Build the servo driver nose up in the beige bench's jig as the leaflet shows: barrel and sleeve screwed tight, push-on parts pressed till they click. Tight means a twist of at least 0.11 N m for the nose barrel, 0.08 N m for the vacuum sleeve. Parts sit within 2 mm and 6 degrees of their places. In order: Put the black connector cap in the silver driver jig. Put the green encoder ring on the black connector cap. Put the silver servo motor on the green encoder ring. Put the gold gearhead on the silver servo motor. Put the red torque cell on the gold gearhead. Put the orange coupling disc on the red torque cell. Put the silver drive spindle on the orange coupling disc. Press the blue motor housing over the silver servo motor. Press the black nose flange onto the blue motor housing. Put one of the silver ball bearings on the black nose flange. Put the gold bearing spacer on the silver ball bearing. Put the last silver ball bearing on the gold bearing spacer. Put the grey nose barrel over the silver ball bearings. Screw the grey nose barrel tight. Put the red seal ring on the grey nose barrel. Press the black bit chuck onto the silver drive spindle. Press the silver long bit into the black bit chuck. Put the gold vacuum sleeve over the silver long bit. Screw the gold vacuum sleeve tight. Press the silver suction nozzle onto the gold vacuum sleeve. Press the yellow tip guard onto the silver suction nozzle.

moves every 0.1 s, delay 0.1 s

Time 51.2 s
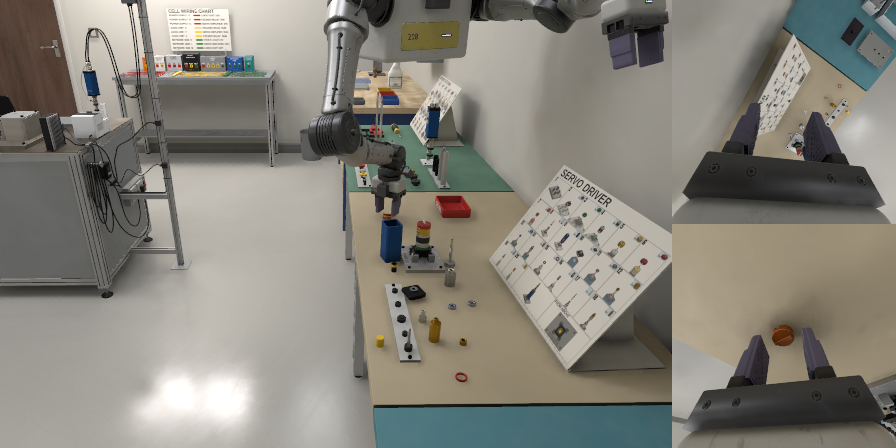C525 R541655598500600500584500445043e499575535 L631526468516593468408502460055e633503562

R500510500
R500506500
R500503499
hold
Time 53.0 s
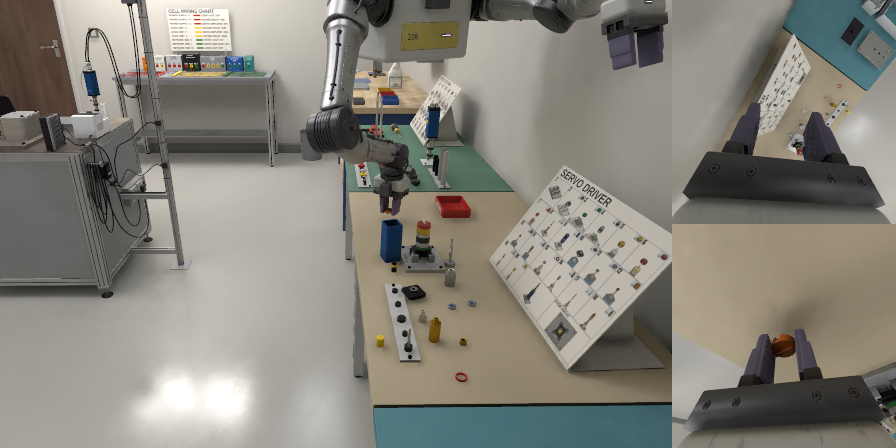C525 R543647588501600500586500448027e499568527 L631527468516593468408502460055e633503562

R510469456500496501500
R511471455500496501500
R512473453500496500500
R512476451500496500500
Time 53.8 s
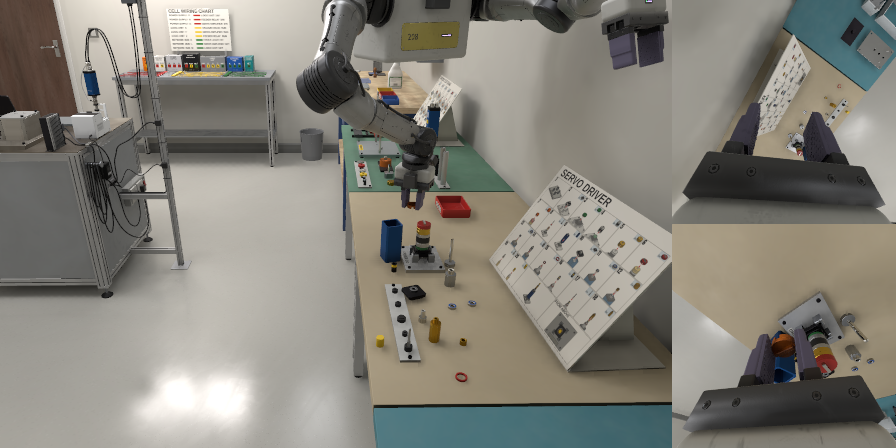C525 R553628548500600500591500458027e496540508 L631526468516593468408502460055e633503562

R511496455499496500500
R508501468
R504505482
R502504493
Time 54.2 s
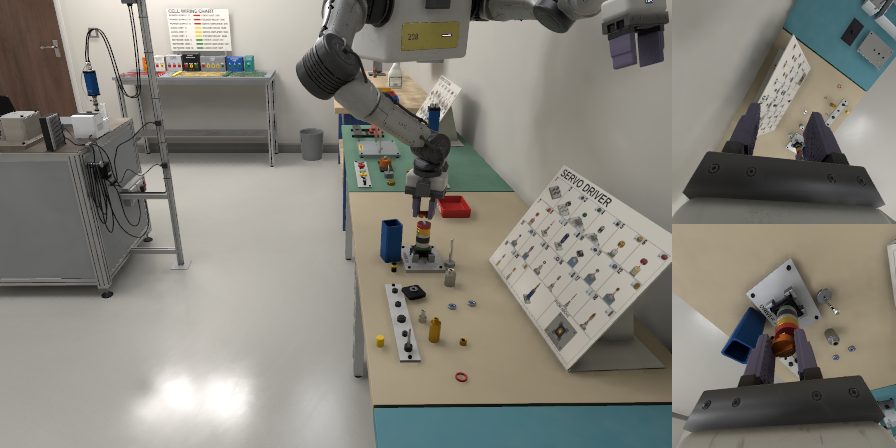C525 R557627530500600500593500462027e496532505 L631526468516593468408502460055e633503562

hold
R500500500
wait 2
R500502500501499500500
R500503500
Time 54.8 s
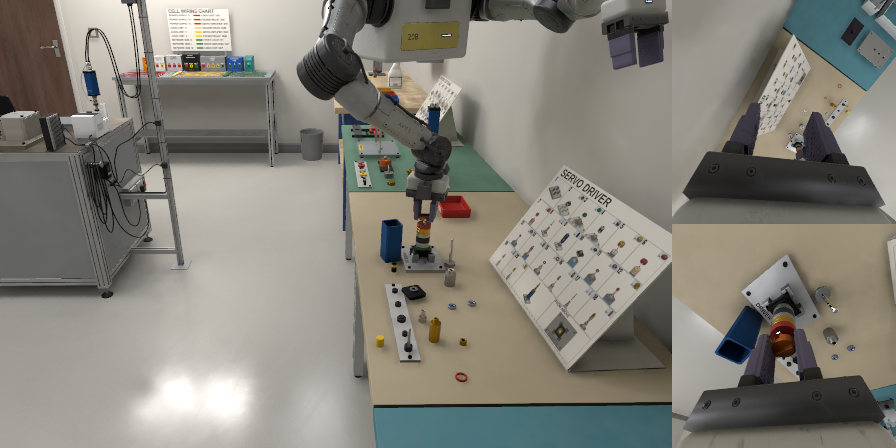C525 R557628530500600500593500462027e496533505 L631526468516593468408502460055e633503562

R500505501
R500507501
R500506500
R500503500
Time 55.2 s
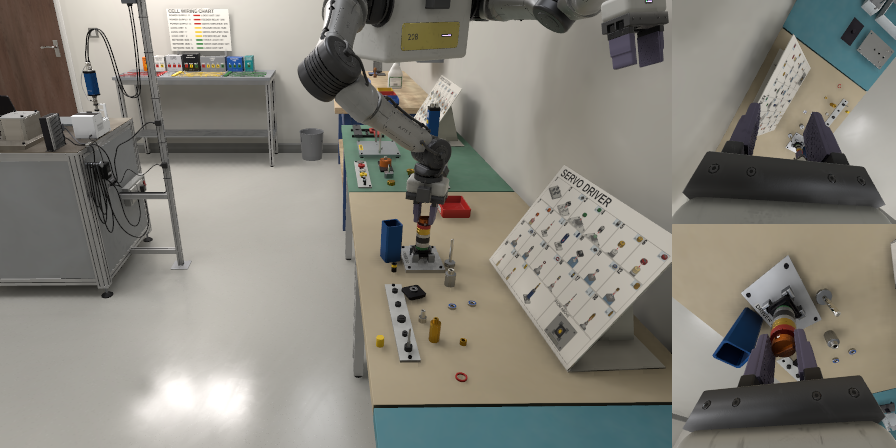C525 R557630530500600500593500463027e497534506 L631526468516593468408502460055e633503562

hold
hold
R500500499500500500513
hold
hold
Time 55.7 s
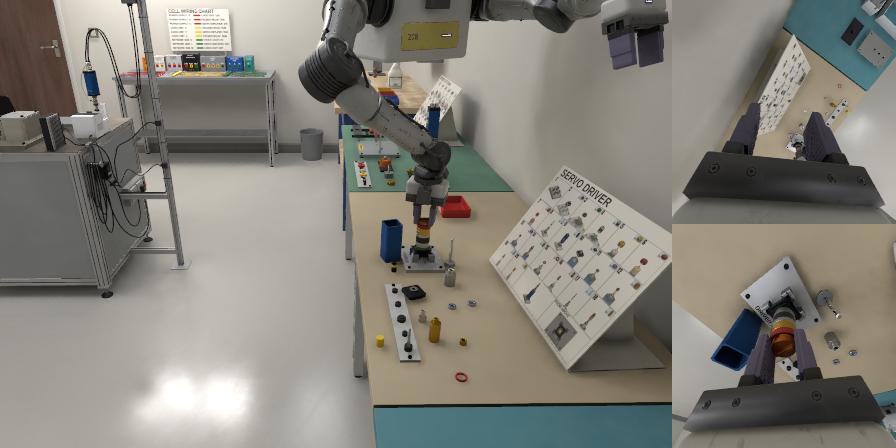C525 R557631530500600500593500463027e497534506 L631526468516593468408502460055e633503562

hold
hold
hold
hold
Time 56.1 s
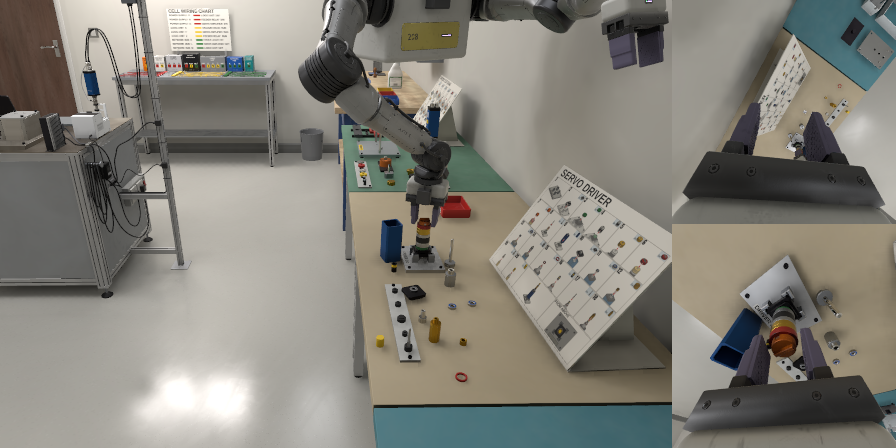C525 R557631530500600500593500463040e497534506 L631526468516593468408502460055e633503562

hold
R500492500
R502484500
R513479496e508486494
R526481492
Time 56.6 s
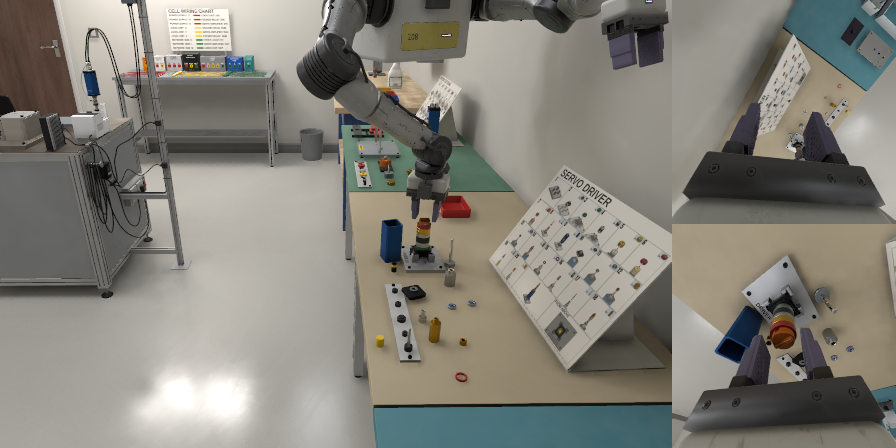C525 R559625529500600500593500463040e498531504 L631527468516593468408501460055e633503562

R535496489
R536515489500500500492
R527532492
R515542495
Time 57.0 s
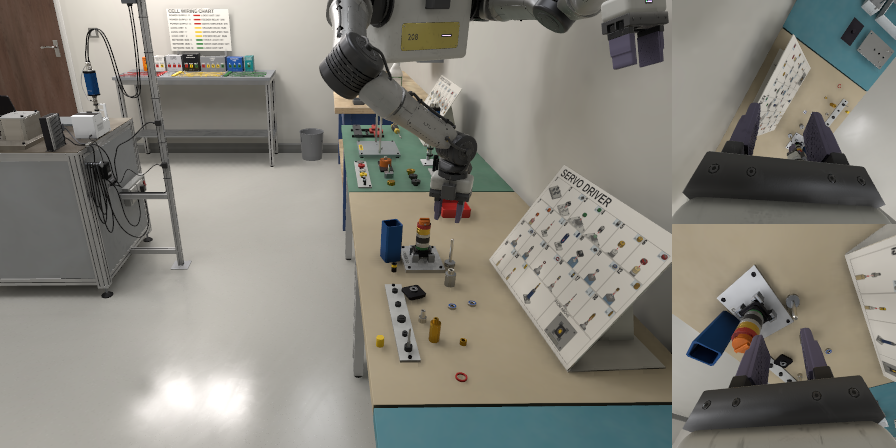C525 R573630525500600500593500463040e511534505 L631526468516593468408502460055e633503562

R505543498
R501538500
R500528500
R500517500
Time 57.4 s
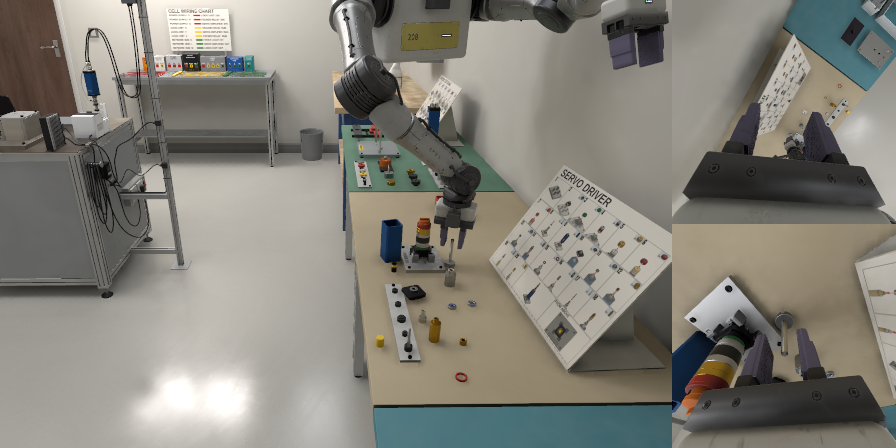C525 R575646524500600501593500463032e516545509 L631526468516593468408502460055e633503562

hold
R499502500
hold
hold
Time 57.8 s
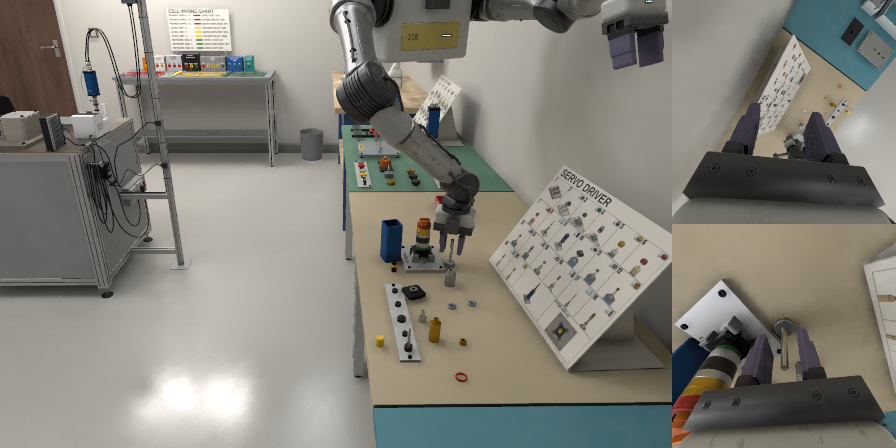C525 R574648524500600500593500463032e516546510 L631526468516593468408502460055e633503562

hold
R500502499
R500505498e504500500
R500506499
R501504500
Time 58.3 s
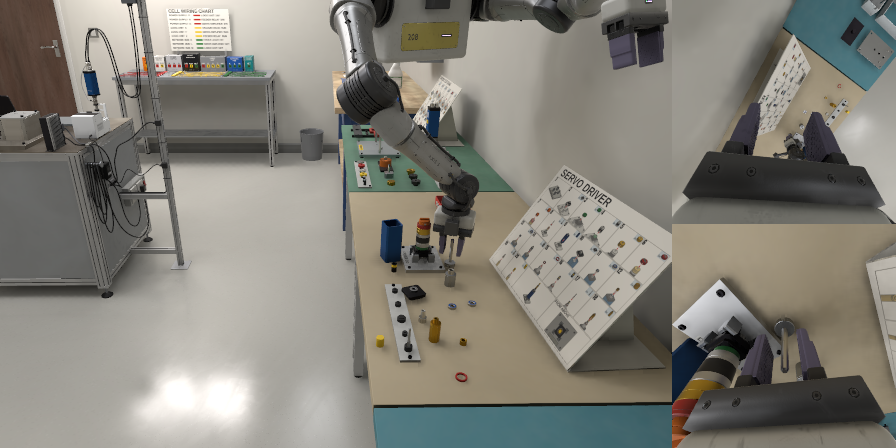C525 R574649524500600500593500463032e517546510 L631527468516593468408502460055e633503562

R500502500
R500501500
hold
R500500500500500500468
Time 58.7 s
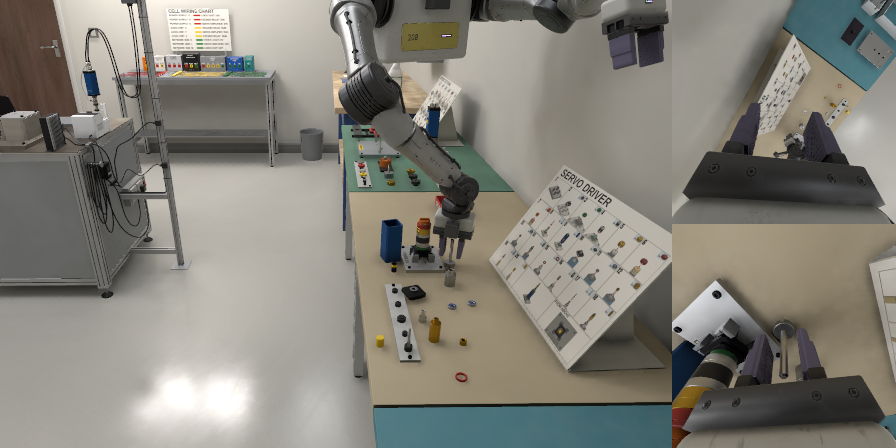C525 R575650524500600500593500463032e517547510 L631526468516593468408502460055e633503562

hold
hold
hold
hold
hold
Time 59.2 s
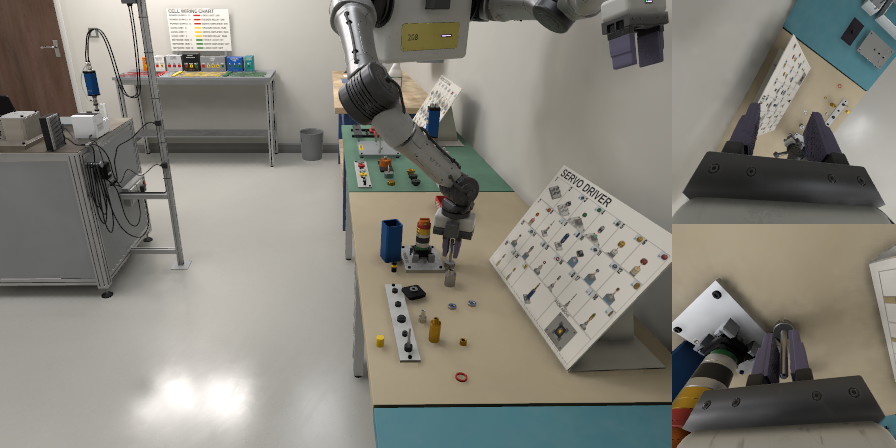C525 R575650524500600500593500463007e517547510 L631526468516593468408502460055e633503562

hold
hold
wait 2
R500491500
R500481500500501500500
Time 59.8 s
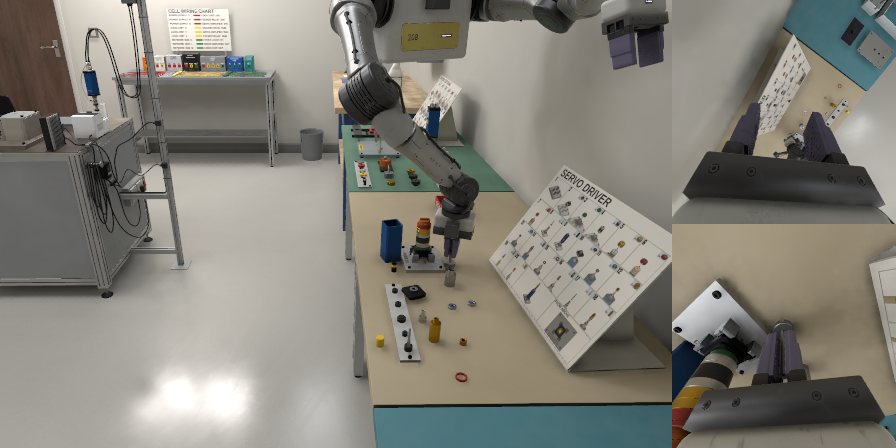C525 R574649524500600500593500463007e517546510 L631527468516593468408502460055e633503562

R499470500500505500500
R498464501500510500500
R496464501500518500500
R494468502500526500500
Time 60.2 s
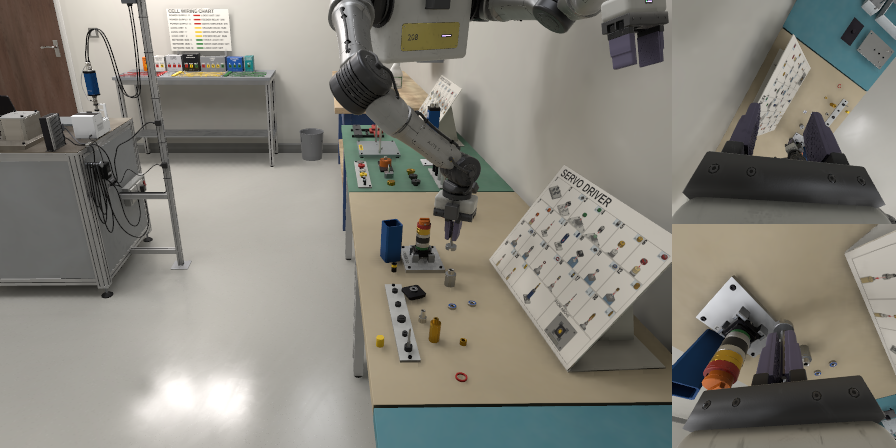C525 R574634524500600500586500448007e511539506 L631526468516593468408502460055e633503562

R491470503500530500500e480488496
R488471504500530500500
R487472504500530500500
R485475505501530500500
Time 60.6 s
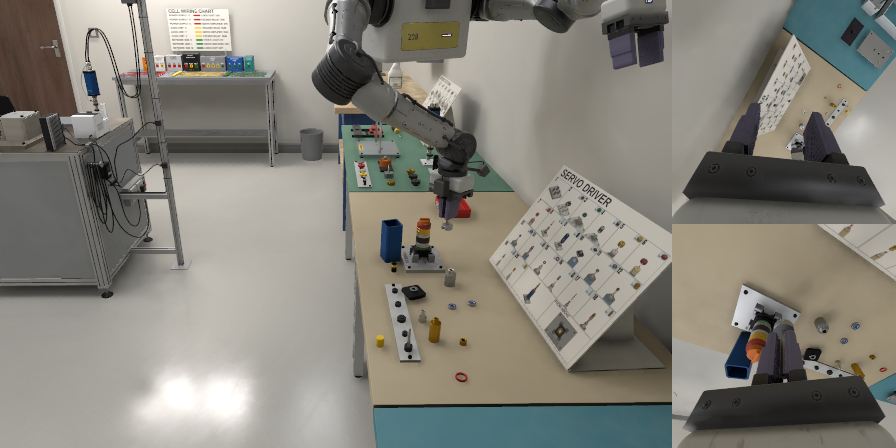C525 R569623526500600499559499419007e503535505 L631526468516593468408502460055e633503562

R481479507501530500500
R478482508500529501500
R478491508500529501500
R482501506500527500500e481504506
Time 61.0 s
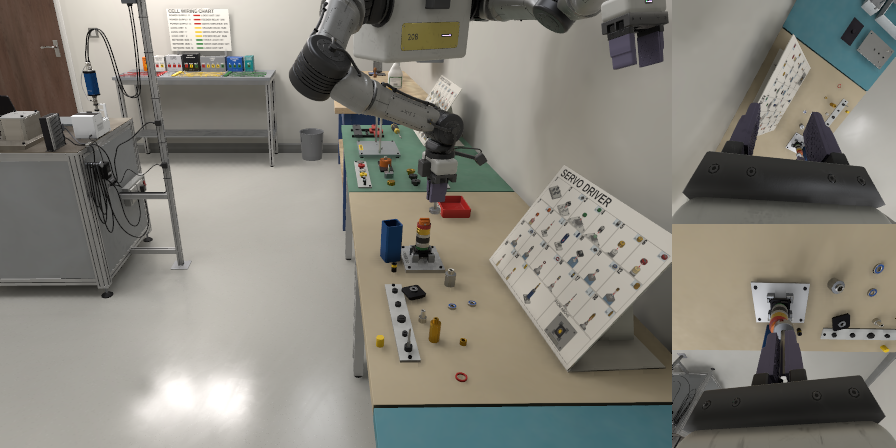C525 R560614529500600500512500401007e489534507 L631526468516593468408502460055e633503562

R489508504500518500500e490505504
R495511502500508500500e497504502
R499508501e500503501
hold
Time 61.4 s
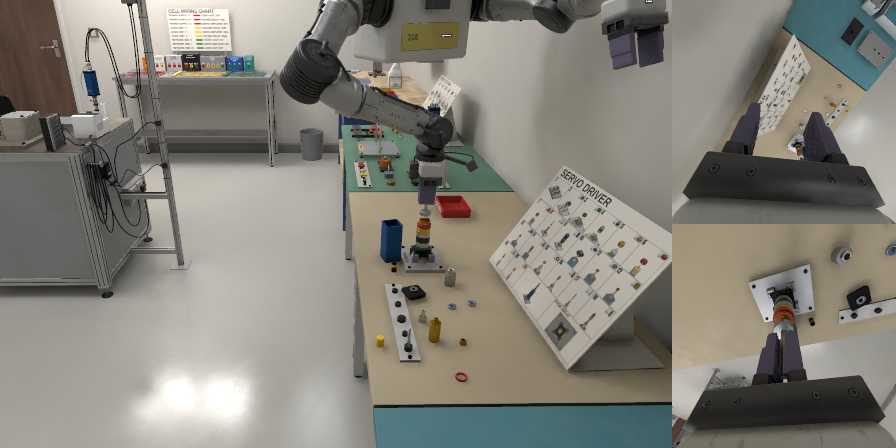C525 R557617530500600500494500400007e487535508 L631526468516593468408502460055e633503562

hold
hold
R500501499500499500500
R500503499
R500505500500499500500
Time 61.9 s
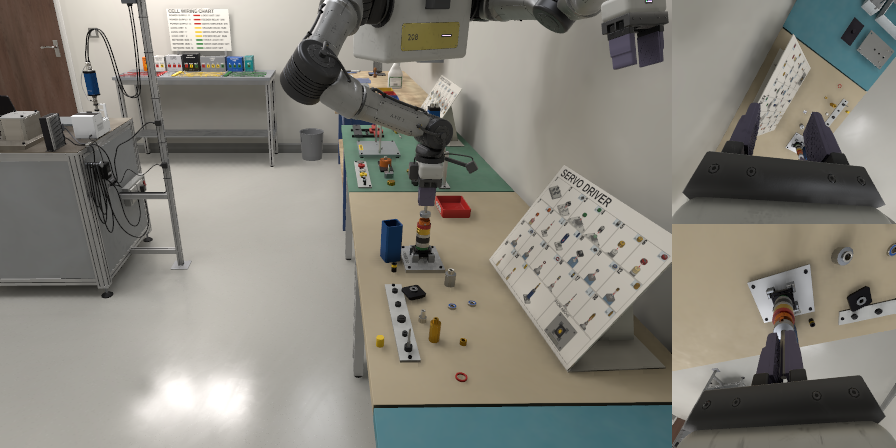C525 R557618530500600500495500400007e487536508 L631526468516593468408502460055e633503562

R500507500
R500506500
R500503500
hold
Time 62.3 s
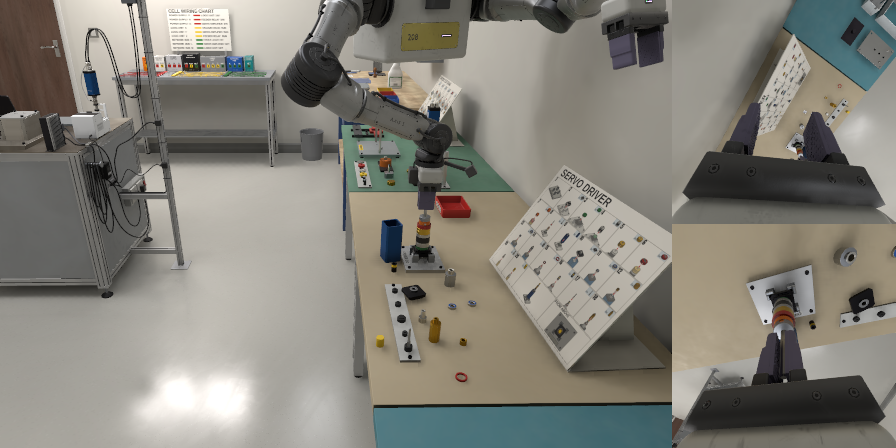C525 R557620530500600500496500400007e487537509 L631526468516593468408502460055e633503562

hold
R500500500500500500515
hold
hold
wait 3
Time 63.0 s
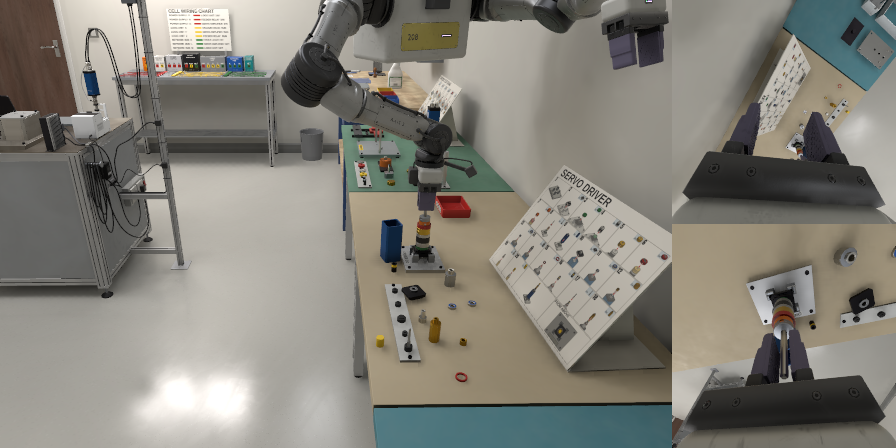C525 R557620530500600500496500400022e487537509 L631526468516593468408502460055e633503562

hold
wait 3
R500491500
R500481500500500499540
R499475499500499498500
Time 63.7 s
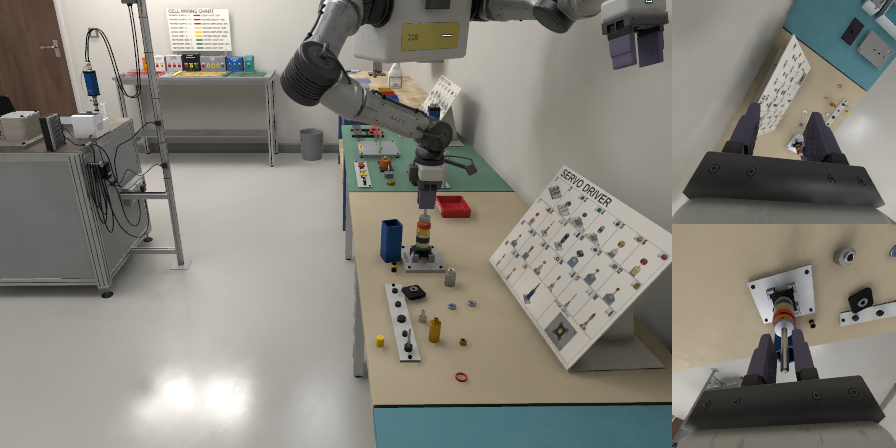C525 R557616530501600500496500400022e486535508 L631526468516593468408502460055e633503562

R496475500500497496500
R493479501500495491500
R489485502501493487500
R483495503501492485500
